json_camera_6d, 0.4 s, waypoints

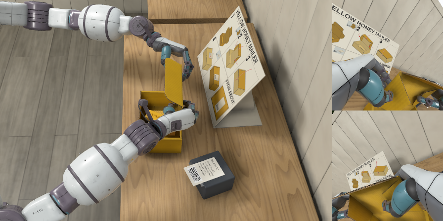R 51 -17 1410, 4 -38 92, 100 5 -2, 11, tips 22 41 152, 30 71 154, 6 74 153. L 46 -130 1516, 11 95 -30, -99 9 -9, 17, tips 21 -38 153, 30 -76 155, 6 -75 154. Base. Camera 1197, 2 -68 -74
{"right": {"position": [0.051, -0.017, 1.410], "rotation": [0.036, -0.923, -0.383, 0.998, 0.049, -0.025], "gripper": 0.011, "thumb": [0.022, 0.041, 0.152], "index": [0.030, 0.071, 0.154], "middle": [0.006, 0.074, 0.153]}, "left": {"position": [0.046, -0.130, 1.516], "rotation": [0.057, -0.303, -0.951, -0.992, 0.090, -0.088], "gripper": 0.017, "thumb": [0.021, -0.038, 0.153], "index": [0.030, -0.076, 0.155], "middle": [0.006, -0.075, 0.154]}, "base": [0.000, 0.000, 0.000]}

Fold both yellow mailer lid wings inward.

{"right": {"position": [0.054, -0.017, 1.410], "rotation": [0.036, -0.923, -0.383, 0.998, 0.049, -0.026], "gripper": 0.010, "thumb": [0.021, 0.040, 0.152], "index": [0.030, 0.071, 0.154], "middle": [0.006, 0.072, 0.154]}, "left": {"position": [0.049, -0.130, 1.517], "rotation": [0.058, -0.304, -0.951, -0.992, 0.091, -0.090], "gripper": 0.000, "thumb": [0.023, -0.045, 0.151], "index": [0.030, -0.069, 0.153], "middle": [0.006, -0.071, 0.153]}, "base": [0.000, 0.000, 0.000]}
